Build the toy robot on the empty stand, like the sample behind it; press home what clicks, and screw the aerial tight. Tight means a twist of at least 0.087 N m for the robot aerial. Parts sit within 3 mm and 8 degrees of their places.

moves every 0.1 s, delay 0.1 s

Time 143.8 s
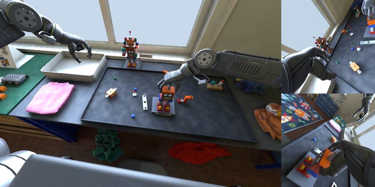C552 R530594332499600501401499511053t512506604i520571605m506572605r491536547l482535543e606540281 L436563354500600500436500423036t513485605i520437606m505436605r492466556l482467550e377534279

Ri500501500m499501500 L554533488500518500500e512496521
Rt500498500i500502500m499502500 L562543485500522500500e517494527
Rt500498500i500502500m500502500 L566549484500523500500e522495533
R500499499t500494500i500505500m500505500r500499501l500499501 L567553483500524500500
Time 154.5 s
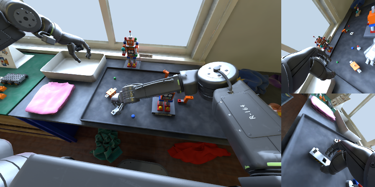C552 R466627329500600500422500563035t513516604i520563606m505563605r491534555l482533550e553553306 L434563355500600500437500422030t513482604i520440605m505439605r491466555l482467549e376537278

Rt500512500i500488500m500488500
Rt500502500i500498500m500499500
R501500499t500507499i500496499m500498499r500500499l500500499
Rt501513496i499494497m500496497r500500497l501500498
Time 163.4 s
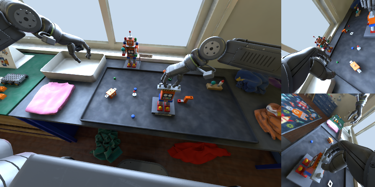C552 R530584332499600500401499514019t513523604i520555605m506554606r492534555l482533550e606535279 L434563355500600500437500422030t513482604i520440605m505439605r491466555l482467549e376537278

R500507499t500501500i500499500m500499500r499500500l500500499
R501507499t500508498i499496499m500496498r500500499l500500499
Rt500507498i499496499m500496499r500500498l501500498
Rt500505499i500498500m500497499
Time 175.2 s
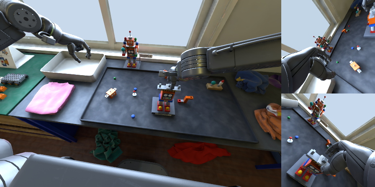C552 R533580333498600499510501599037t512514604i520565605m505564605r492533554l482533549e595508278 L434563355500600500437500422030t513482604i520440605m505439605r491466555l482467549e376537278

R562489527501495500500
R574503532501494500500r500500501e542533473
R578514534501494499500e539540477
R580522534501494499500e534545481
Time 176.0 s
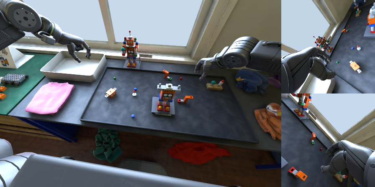C552 R576587353498600499498501600038t512514604i520565605m505564605r492533555l482533550e614527265 L434563355500600500437500422030t513482604i520440605m505439605r491466555l482467549e376537278

R575539532501495499500
R574542532501495499500
R572544531501495499500
R565544528501495499500
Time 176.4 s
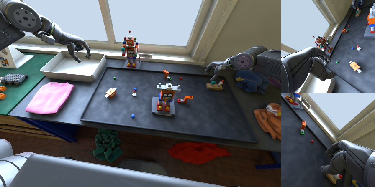C552 R599600362499600499493501600038t512514604i520565605m505564605r492533555l482533550e614537268 L434563355500600500437500422030t513482604i520440605m505439605r491466555l482467549e376537278

R557543525501496499500
R542538519502497499500
R529532513501498499500
R516523507
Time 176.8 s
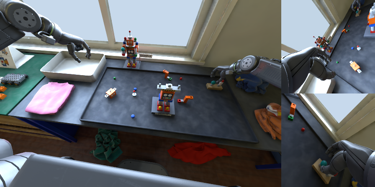C552 R615612369499600500489500599038t512514604i520565605m505564605r492533555l482533550e610548275 L434563355500600500437500422030t513482604i520440605m505439605r491466555l482467549e376537278

R507514504501499499500
hold
hold
hold
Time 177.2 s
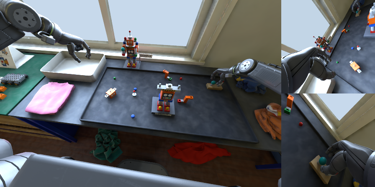C552 R617616370500600500488500599038t512514604i520565605m505564605r492533555l482533550e609552277 L434563355500600500437500422030t513482604i520440605m505439605r491466555l482467549e376537278

R500500499
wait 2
R499507499e496501504
R498515498
R499522498
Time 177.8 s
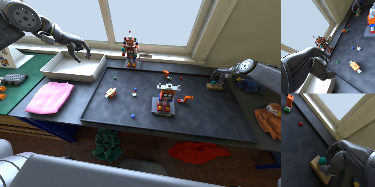C552 R617617370500600500488500599038t512514604i520565605m505564605r492533555l482533550e608552277 L434563355500600500437500422030t513482604i520440605m505439605r491466555l482467549e376537278

R499523499t500503500i500497500m500498500
R499517499t500505500i500495500m500496500
R499510499i500495500m500496500
Rt500504500i500495500m500496500
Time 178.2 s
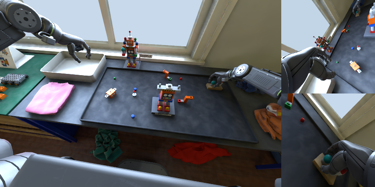C552 R616624370500600500488500599032t512517604i520562605m505562605r492533555l482533550e607555278 L434563355500600500437500422030t513482604i520440605m505439605r491466555l482467549e376537278

Rt500504500i500494500m500496500
Rt500504500i500494500m500496500
Rt500504500i500494500m500496500
Rt500504500i500494500m500496500
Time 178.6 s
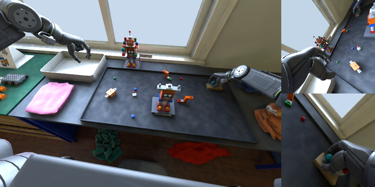C552 R616624370500600500488500599021t512522604i520555606m505557605r492533555l482533550e607556279 L434563355500600500437500422030t513482604i520440605m505439605r491466555l482467549e376537278

Rt500504500i500494500m500496500
Rt500504500i500494500m500496500
Rt500504500m500496500
Rt500499500i500499499m500496500
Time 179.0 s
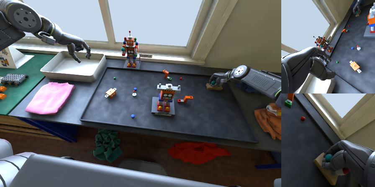C552 R616624370500600500488500599013t512525605i520549606m505552605r492533555l482533550e607556279 L434563355500600500437500422030t513482604i520440605m505439605r491466555l482467549e376537278

Rt500499500m500496500
Rt501505499i499495499m500499500
Rt502512497i499493499m500498499r500501498l500500498
Rt501513497i499492498m500497498r500500497l501500498
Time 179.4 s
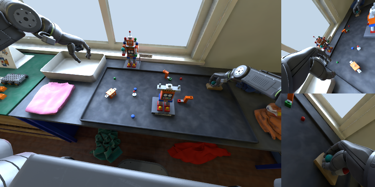C552 R617624370500600500488500599011t512526605i520548606m505549605r492533555l482533550e607556278 L434563355500600500437500422030t513482604i520440605m505439605r491466555l482467549e376537278

R500498499i498492497m500496497
R500491499i498491497r500500498l501501498
R499483498t502511497i498492497m500496498r500500498
R491475494500499500500r500500498l500500498
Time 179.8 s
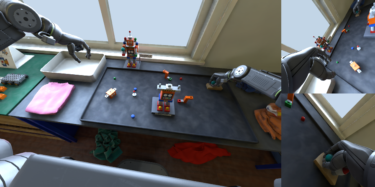C552 R617623370500600500488500599009t512527605i521547606m505549604r492534552l483533547e607555278 L434563355500600500437500422030t513482604i520440605m505439605r491466555l482467549e376537278

R480470489500497500500
R461469480500494500500r500500498l500500498
R444470471500491500500t503513496i498492497r500500498e517466477
R430474464500489501500t503514495i498491496m499495498r500500498l500501498e516467475
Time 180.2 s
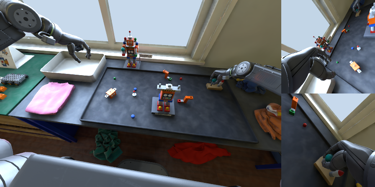C552 R610615367501600500484500599009t512527605i521547606m505549604r492534550l482533545e612546272 L434563355500600500437500422030t513482604i520440605m505439605r491466555l482467549e376537278

R423479459499487501500t503516495i497490496m499494498r500501498e512471478
R419484457499486501500
R418490456499486501500t503515495l500501499e506490488
R417496457499486501500r499501499e502497496
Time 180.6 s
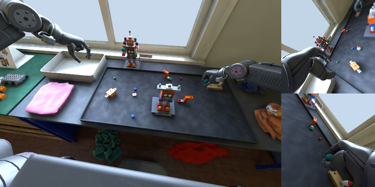C552 R587608356501600501472500596008t512528604i520547606m504549605r492534548l482534544e616538266 L434563355500600500437500422030t513482604i520440605m505439605r491466555l482467549e376537278

R419503458499487501500
R430514464500488501500
R444524471500491501500
R463529480500494501500
